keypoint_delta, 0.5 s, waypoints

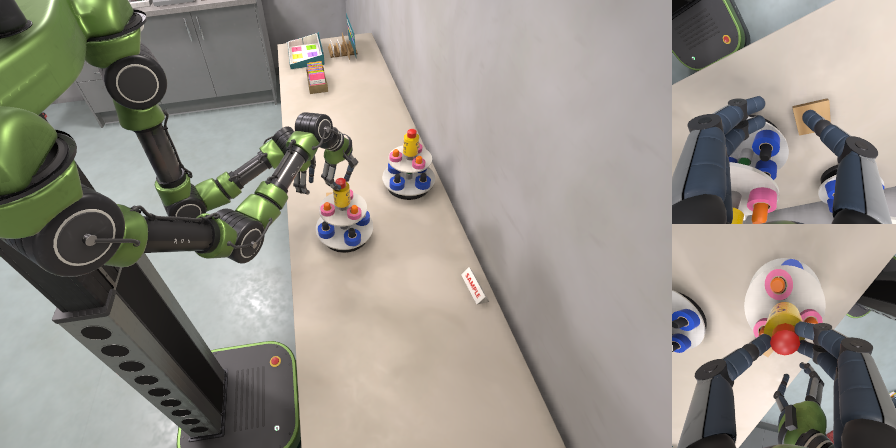R -44 797 917, 1 100 0, -77 0 -64, 25, tips 0 -22 144, 12 20 145, -12 20 146. L -167 912 1040, 0 100 0, 36 0 93, 41, tips 0 30 146, 12 -29 147, -12 -28 146. Base. Camera 1044, -5 73 68, 100 7 0

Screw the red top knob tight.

R501501499490500461506500538t500514495i500489497m500487496 L500500500498500496501500504t500500499i500500500m500500500 B500500500
